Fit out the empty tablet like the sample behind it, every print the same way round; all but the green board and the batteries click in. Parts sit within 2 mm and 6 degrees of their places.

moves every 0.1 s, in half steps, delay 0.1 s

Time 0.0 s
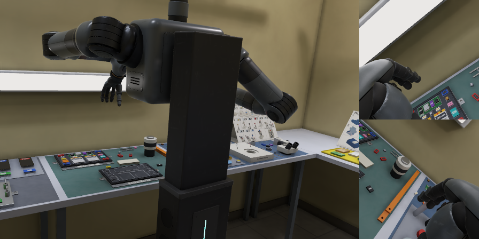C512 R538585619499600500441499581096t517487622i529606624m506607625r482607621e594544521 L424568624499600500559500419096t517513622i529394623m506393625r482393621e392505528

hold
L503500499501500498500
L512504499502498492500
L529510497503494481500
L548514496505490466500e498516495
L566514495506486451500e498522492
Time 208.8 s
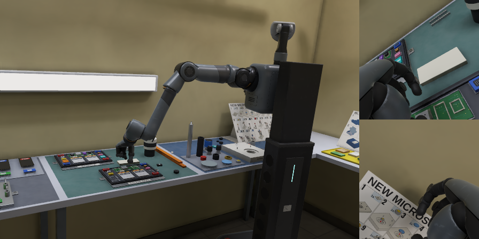C512 R634569797500600500446500584016t517524608i526569609m506544575r487540567e700576729 L447635612503600501560499420019t517478608i526429609m506456575r487460566e510517614

L556448582502536501500
L558456586503538499500
L562462588503538499500
L563468586503538499500
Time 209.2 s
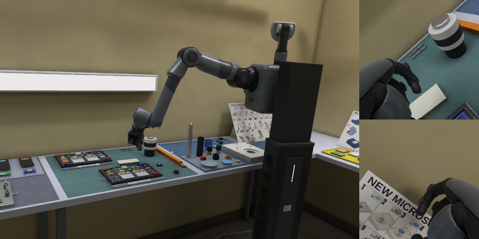C512 R635569797500600500446500584016t517524608i526569609m506544575r487540567e700576729 L459625630502600501537500407023t517481608i526426609m506456575r487460566e513502617

L564472589503538499500
L566476588503536499500
L566482588503536499500
L569486587504536500500
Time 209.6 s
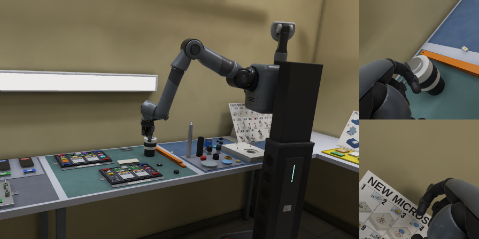C512 R634569797500600500446500584016t517524608i526569609m506544575r487540567e700576729 L473619649502600502510502401023t517481608i526426609m506456575r487460566e515495619

L570488585503534499500
L571490583502532501500
L574496583502532501500
L574500583503532499500
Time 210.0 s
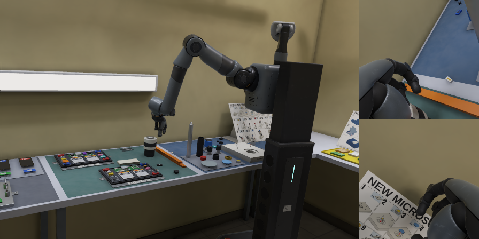C512 R634569797500600500446500584016t517524608i526569609m506544575r487540567e700576729 L488617668501600503485503401023t517481608i526426609m506456575r487460566e516493620

L575502581503530499500
L577504580502530501500
L578504578502530501500
L579506576503528499500
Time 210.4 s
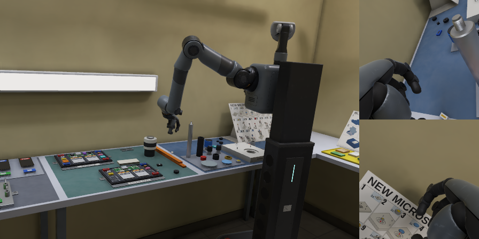C512 R634569797500600500446500584016t517524608i526569609m506544575r487540567e700576729 L504618686502600503462504408023t517481608i526426609m506456575r487460566e513498621

L578508574503526499500
L578508571502526501500
L576510570504524502500
L577512568504524502500e477586513
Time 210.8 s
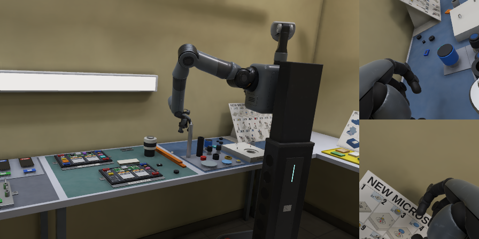C512 R635569797500600500446500584016t517524608i526569609m506544575r487540567e700576729 L521619702502600504444504417023t517481608i526426609m506456575r487460566e508513620

L581512568502526501500e478576536
L585512570502526501500
L588514568502524501500
L589512566502524501500
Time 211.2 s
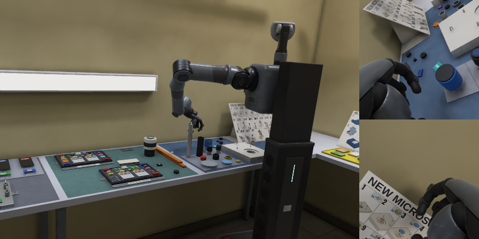C512 R634569797500600500446500584016t517524608i526569609m506544575r487540567e700576729 L539622717501600506430505429023t517481608i526426609m506456575r487460566e504529630

L591510563504524502500
L590510560504522502500
L593508559504522502500
L596506558504522502500
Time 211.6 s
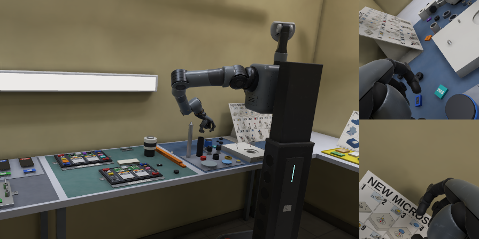C512 R634569797500600500446500584016t517524608i526569609m506544575r487540567e700576729 L558625731501600508419505442023t517481608i526426609m506456575r487460566e505539648

L596506554505520503500
L598504550505520503500
L600502547505520503500
L602502543505520503500
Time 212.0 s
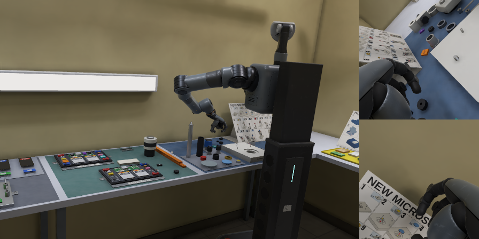C512 R634569797500600500446500584016t517524608i526569609m506544575r487540567e700576729 L579626743500599511410505456023t517481608i526426609m506456575r487460566e510546668

L603504541507518504500
L604508540508518502500
L602512539506518501500
L601518536506516501500
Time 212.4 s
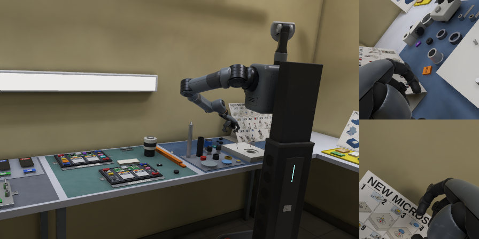C512 R635569797500600500446500584016t517524608i526569609m506544575r487540567e700576729 L602628753500599515405505470023t517481608i526426609m506456575r487460566e522552685

L600526538508516502500
L596536538506516501500
L585542536504514500500
L571546533504510500500
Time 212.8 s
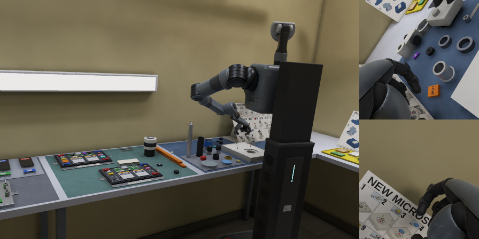C512 R635569797500600500446500584016t517524608i526569609m506544575r487540567e700576729 L623635761501598519402504482023t517481608i526426609m506456575r487460566e540560697

L541532520504506502500
L514512508502502501500
hold
hold
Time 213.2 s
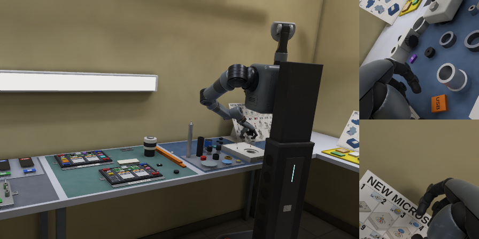C512 R635569798500600500446500584016t517524608i526569609m506544575r487540567e700576729 L631640765501598520401504486023t517481608i526426609m506456575r487460566e547563699

hold
hold
L511512506500502500500
L520522513500504500500
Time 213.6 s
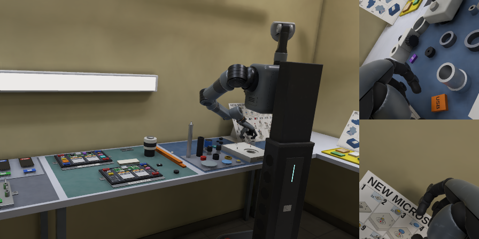C512 R635569797500600500446500584016t517524608i526569609m506544575r487540567e700576729 L631640765501598520401504486023t517481608i526426609m506456575r487460566e548564699

L516516508
hold
hold
hold
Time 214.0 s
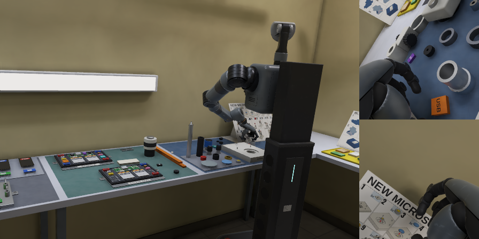C512 R635569798500600500446500584016t517524608i526569609m506544575r487540567e700576729 L633643767501598520401504487023t517481608i526426609m506456575r487460566e551565699

L500500500
L501502498
L504516488501502498500
L502528479
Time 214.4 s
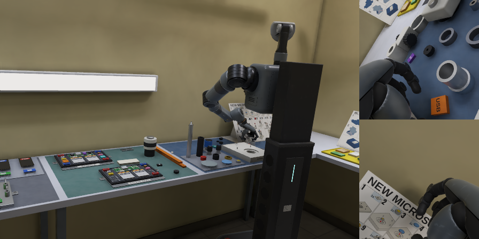C512 R635569797500600500446500584016t517524608i526569609m506544575r487540567e700576729 L633643767502598520401504487023t517481608i526426609m506456575r487460566e551566699

L501530485
L499526493
L501520498
L502512501
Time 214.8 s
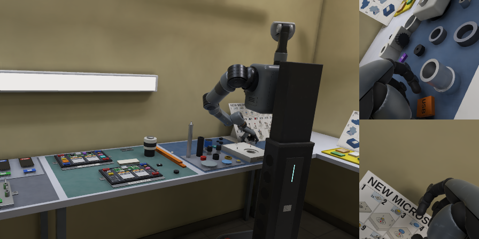C512 R634569797500600500446500584016t517524608i526569609m506544575r487540567e700576729 L634650764502598521401505488023t517481608i526426609m506456575r487460566e553570697

hold
hold
Lt501497500i500503500
Lt500495500i499505500
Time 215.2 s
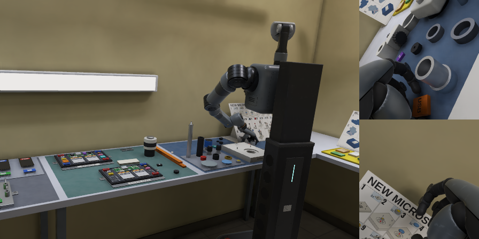C512 R635569797500600500446500584016t517524608i526569609m506544575r487540567e700576729 L634651764502598521401505488022t517480608i526427609m506456575r487460566e553570697

Li499505500
Li500505500
Li499506500
Lt500498500i499506500
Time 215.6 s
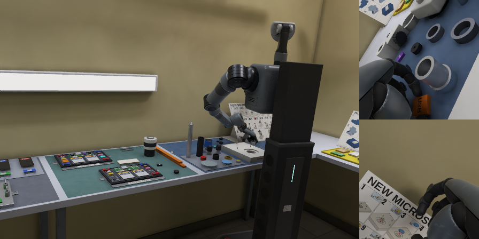C512 R635569797500600500446500584016t517524608i526569609m506544575r487540567e700576729 L634651764502598521401505488014t517476608i526434609m506456575r487460566e553570697

Lt500497499i499506499
Lt500500499i500502499
Lt501497498i500503497m500500498r500500499
Lt501494498i500506497m500500497r500500497
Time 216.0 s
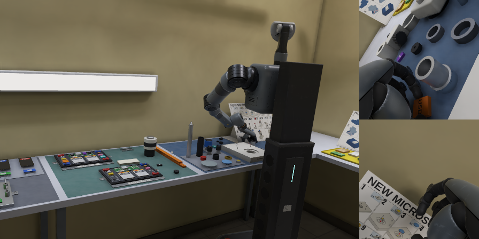C512 R635569797500600500446500584016t517524608i526569609m506544575r487540567e700576729 L634651764502598521401505488013t517475607i525436609m506456574r487460566e553570697

Li500506497m500500497
L500494500t500494498i499508497m500500497r500500497
L500486500m500500497r500500497
L499478502t500494498m500500497r500500497
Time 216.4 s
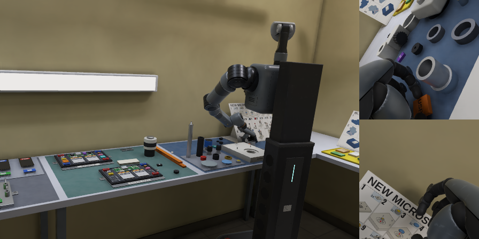C512 R635569797500600500446500584016t517524608i526569609m506544575r487540567e700576729 L634649764502598521401505488011t517474608i525437609m506456570r487460562e552569697

L500472504t501494498m500500497r500500497
L500468504
L500472504m500500497r500499497
L500482504
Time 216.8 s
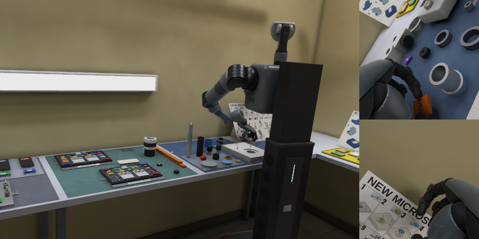C512 R635569797500600500446500584016t517524608i526569609m506544575r487540567e700576729 L634643765502598521401505488011t517473608i525437609m506456567r487460559e550565699

L499494502500502500500m500500497
Lm500499498r500499499
hold
R504500500 L500496500
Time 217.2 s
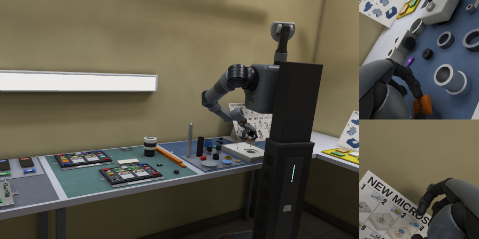C512 R635569797500600500446500584016t517524608i526569609m506544575r487540567e700576729 L633642765502598521401505489011t517473608i525436609m506455564r487458557e550565699

R525500504 L497480501500498500500
R552498510 L491460500
R581498514 L488438493500496500500
R600500517 L487422486500494500500
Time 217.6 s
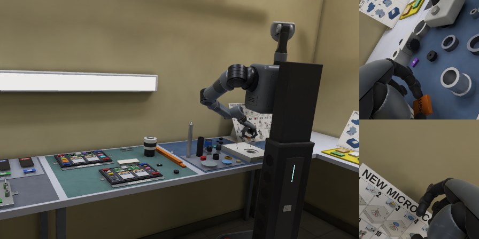C512 R645569800500600500446500584016t517524608i526569609m506544575r487540567e706576727 L632634765502598521401505487011t517473608i525436609m506455564r487458557e545560700

R608500519 L487416482500492500500
R608498519 L489418478500488500500
R600498517 L490422481498486499500
R587500515 L492430485498486499500
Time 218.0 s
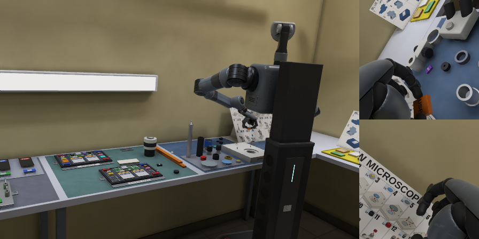C512 R668569804499600500446500584016t517524608i526569609m506544575r487540567e715575722 L629617761501598522402505479011t517473608i525436609m506455564r487458557e536546701

R569500512 L495448488497490501500
R547500509 L496464491499492502500
R524500506 L496482495500496500500
hold
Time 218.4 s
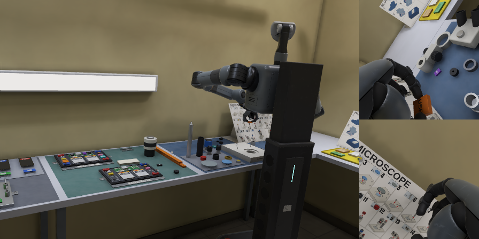C512 R679569806500600500446500584016t517524608i526569609m506544575r487540567e718574720 L628608759499598521404505473011t517473608i525436609m506455564r487458557e533538701

hold
hold
hold
hold
hold
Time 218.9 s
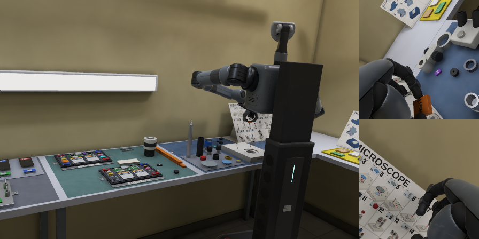C512 R679569806500600500446500584016t517524608i526569609m506544575r487540567e718574720 L628608759499598521404505473011t517473608i525436609m506455564r487458557e533539701

R499498497
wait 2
R500500500
hold
B500500505
B500500519
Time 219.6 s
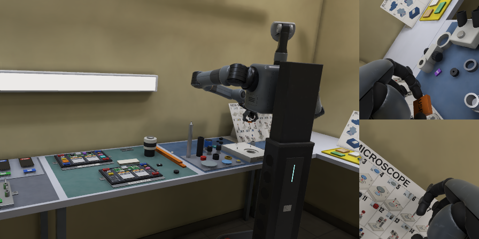C512 R678569806500600500446500584016t517524608i526569609m506544575r487540567e718574720 L628608759499598521404505473011t517473608i525436609m506455564r487458557e533539701

R498500499 B500500538
R494500499 B500500554
R491498500 L494500499 B500500561
B500500557
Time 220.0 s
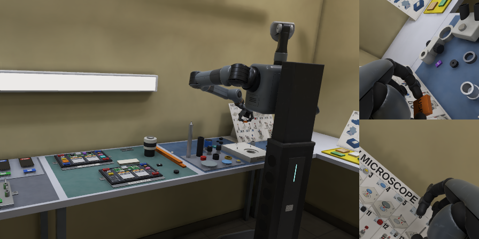C512 R659569810500600500437500577016t517524608i526569609m506544575r487540567e706574731 L614608757496598521408505462011t517473608i525436609m506455564r487458557e525539686

B500500545
B500500527
B497500508
R508502502 L504498500 B486500498
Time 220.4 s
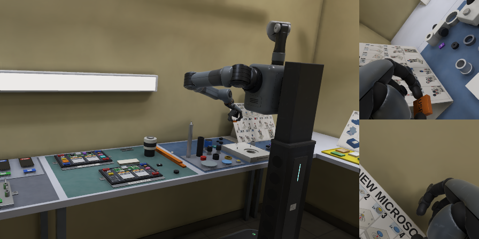C512 R637569811500600500428500569016t517524608i526569609m506544575r487540567e697574737 L600608754494598520413505451011t517473608i525436609m506455564r487458557e522539674

R507500499 B471500497
R507494490502500501500 L506496494 B461500499
R506490485 B462500500
B473500500
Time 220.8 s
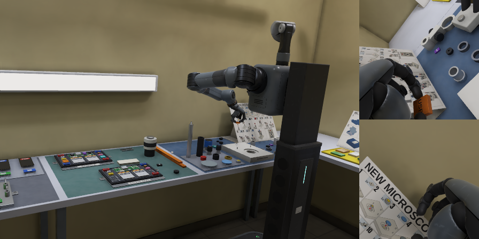C512 R647569801500600500428500570016t517524608i526569609m506544575r487540567e706574725 L608608744494598520413505451011t517473608i525436609m506455564r487458557e530539663

hold
hold
hold
hold
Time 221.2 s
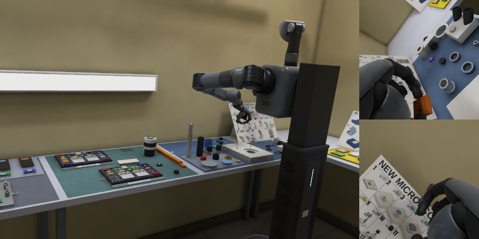C512 R649569798500600500428500570016t517524608i526569609m506544575r487540567e707574722 L610609740494598520413505451011t517473608i525436609m506455564r487458557e531539661

hold
L505494491
hold
hold
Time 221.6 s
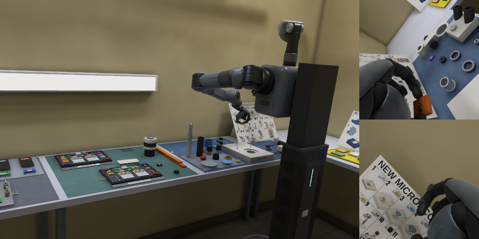C512 R649568796500600500428500570016t517524608i526569609m506544575r487540567e707574723 L611608739494598521413505451011t517473608i525436609m506455564r487458557e531539661

hold
hold
hold
L499498497
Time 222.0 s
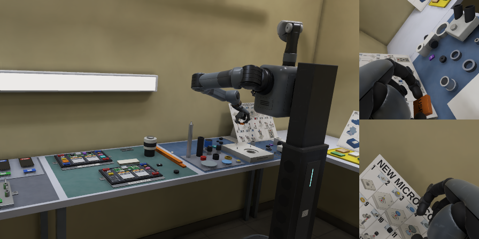C512 R649569797500600500428500570016t517524608i526569609m506544575r487540567e707574723 L610608740494598520413505451011t517473608i525436609m506455564r487458557e531539661

L491496500500498500500
L484492500500494500500e491480495
L475488500500492500500e488468493
L470486500500490500500e488460493
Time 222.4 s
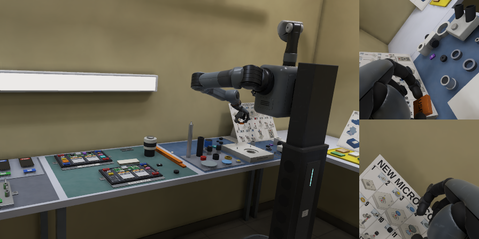C512 R649569797500600500428500570016t517524608i526569609m506544575r487540567e707574723 L608607740494598520414505449011t517473608i525436609m506455564r487458557e529535660

L466484500500488500500e487458491
L463484501500488500500e489452492
L457484504499486502500e490446493
L452484504497484501500e495440493
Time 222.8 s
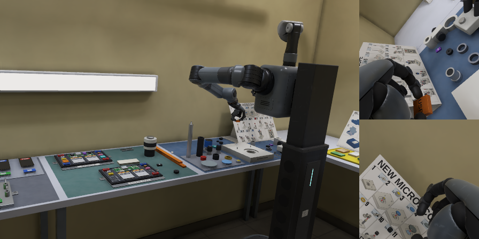C512 R649569797500600500428500570016t517524608i526569609m506544575r487540567e707575723 L600604740492598520419505442011t517473608i525436609m506455564r487458557e527525658

L448484504498482499500e498434492
L443484506500480500500e498432487
L438484505500480500500e502434488
L435486504500478500500e509434491
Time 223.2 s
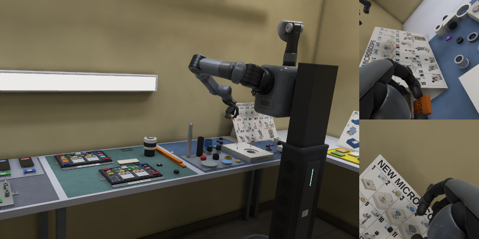C512 R649569797500600500428500570016t517524608i526569609m506544575r487540567e707574723 L588600741489598518428505431011t517473608i525436609m506455564r487458557e527510656

L430488503499476502500e510436490
L427490502499476502500e513438489
L417490499500474500500e514442487
L409492497500470500500e511450483
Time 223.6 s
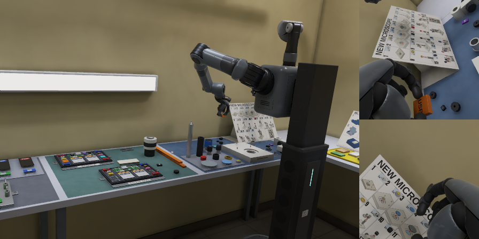C512 R649569797500600500428500570016t517524608i526569609m506544575r487540567e707574723 L573598741486598515441504419011t517473608i525436609m506455564r487458557e529497653

L406496493500470500500e506462480
L405500487500470500500
L400500483501468503500
L402502479500468500500
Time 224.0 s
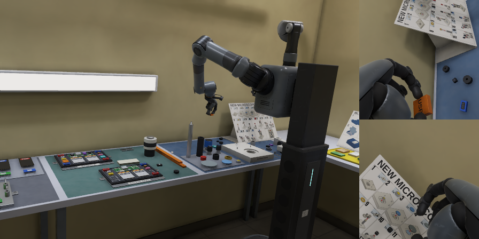C512 R649569797500600500428500570016t517524608i526569609m506544575r487540567e707574723 L552597738483598512461504408011t517473608i525436610m506455564r487458557e529491648

L406504477500470500500e483498464
L416506475500472500500e478506461
L420508471499474502500e477512458
L424508468501476503500e473518449
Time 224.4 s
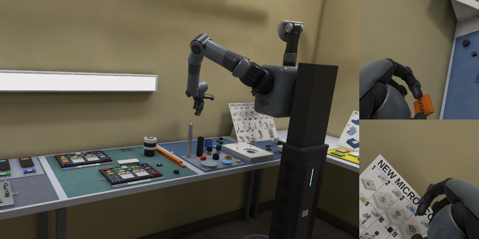C512 R649569797500600500428500570016t517524608i526569609m506544575r487540567e707574723 L532598733481598508482504402011t517473608i525437609m506455564r487458557e525492640

L415510459501474503500e468532437
L388516438500464500500e463542417
L378520423500460500500e465556404
L396516426500466500500e475554407
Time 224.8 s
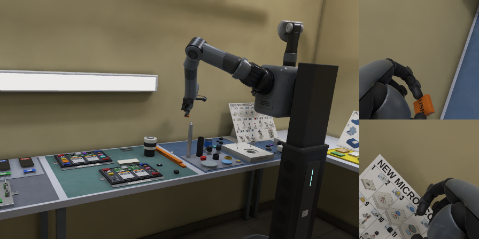C512 R649569797500600500428500570016t517524608i526569609m506544575r487540567e707574722 L511601722480598503506504400011t517473608i525437609m506455564r487458557e518501623

L420512437499474502500e484552419
L440510447499480502500e491546432
L447510451499482502500e497536442
L451508451500482500500e501530448
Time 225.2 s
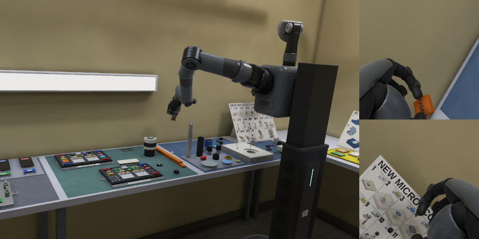C512 R649569797500600500428500570016t517524608i526569609m506544575r487540567e707574723 L495604708480598498525504403011t517473608i525437609m506455564r487458557e516511607

L456506451500484500500e503526452
L457506452500484500500e505522457
L464506453500486500500e506516463
L464506453499486502500e507510465
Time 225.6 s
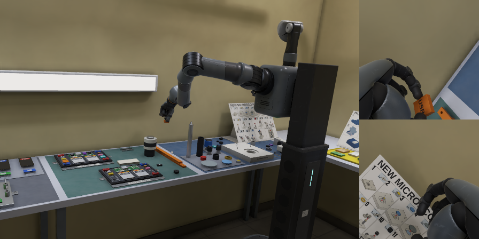C512 R649569797500600500428500570016t517524608i526569609m506544575r487540567e707574723 L485605697480598496537504407011t517473608i525437609m506455564r487458557e517515598

L466506453499486502500e508506468
L467506451500486500500e509506466
L467506448500486500500e510502469
L468506446500486500500e511496472
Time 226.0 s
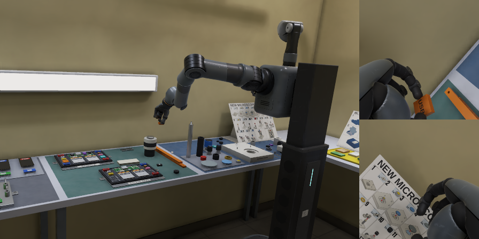C512 R649569797500600500428500570016t517524608i526569609m506544575r487540567e707574723 L478607686480598493546503411011t517473608i525437609m506455564r487458557e519516591

L471504448500486500500e511492476
L474504447500486500500e511490474
L477504449500488500500
L479504450500488500500
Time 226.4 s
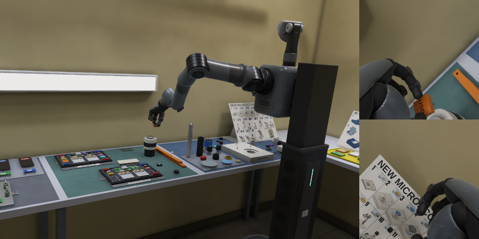C512 R649569797500600500428500570016t517524608i526569609m506544575r487540567e707574723 L472608675481598491555503417011t517473608i525437609m506455564r487458557e521514585

L481502458500490500500
L487502468500494500500
L493500480500496500500
L498500492
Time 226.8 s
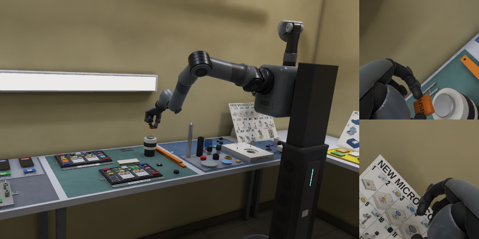C512 R649569797500600500428500570016t517524608i526569609m506544575r487540567e707574722 L468608666482598490560504420011t517473608i525437609m506455564r487458557e523512583

hold
hold
L499500497500498500500
L494504486500490500500
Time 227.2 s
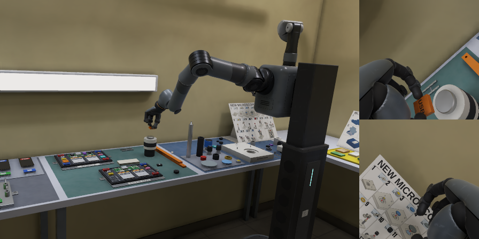C512 R649569797500600500428500570016t517524608i526569609m506544575r487540567e707574722 L468608666482598490561504421011t517473608i525437609m506455564r487458557e523512583

L490512472500482500500
L485518456500474500500
L479520446500466500500
L478522443500462500500
